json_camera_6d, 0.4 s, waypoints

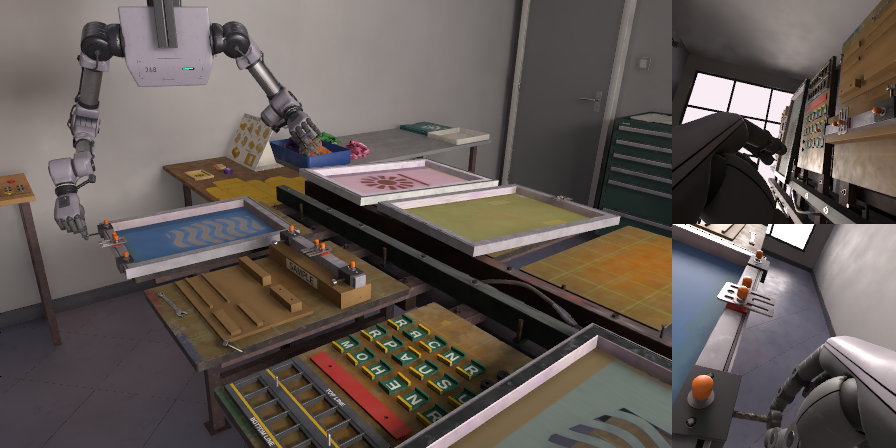R -814 35 1695, 17 88 45, 24 40 -88, 4, tips 15 34 124, 22 61 125, 5 45 63, -12 43 55, -28 40 51. L -73 -230 1645, 62 79 1, 13 -11 99, 96, tips 15 12 123, 26 -105 124, 5 -106 125, -16 -106 122, -40 -102 103. Base. Camera 668, 0 -93 -36
{"right": {"position": [-0.814, 0.035, 1.695], "rotation": [0.955, -0.258, 0.146, 0.244, 0.404, -0.881], "gripper": 0.004, "thumb": [0.015, 0.034, 0.124], "index": [0.022, 0.061, 0.125], "middle": [0.005, 0.045, 0.063], "ring": [-0.012, 0.043, 0.055], "little": [-0.028, 0.040, 0.051]}, "left": {"position": [-0.073, -0.230, 1.645], "rotation": [-0.775, 0.608, 0.170, 0.128, -0.111, 0.985], "gripper": 0.096, "thumb": [0.015, 0.012, 0.123], "index": [0.026, -0.105, 0.124], "middle": [0.005, -0.106, 0.125], "ring": [-0.016, -0.106, 0.122], "little": [-0.040, -0.102, 0.103]}, "base": [0.000, 0.000, 0.000]}

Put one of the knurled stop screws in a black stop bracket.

{"right": {"position": [-0.812, 0.035, 1.696], "rotation": [0.955, -0.257, 0.147, 0.245, 0.405, -0.881], "gripper": 0.006, "thumb": [0.015, 0.032, 0.125], "index": [0.022, 0.063, 0.125], "middle": [0.005, 0.045, 0.063], "ring": [-0.012, 0.042, 0.056], "little": [-0.028, 0.040, 0.051]}, "left": {"position": [-0.073, -0.230, 1.645], "rotation": [-0.775, 0.608, 0.170, 0.128, -0.111, 0.985], "gripper": 0.096, "thumb": [0.015, 0.012, 0.123], "index": [0.026, -0.105, 0.124], "middle": [0.005, -0.106, 0.125], "ring": [-0.016, -0.106, 0.122], "little": [-0.040, -0.102, 0.103]}, "base": [0.000, 0.000, 0.000]}
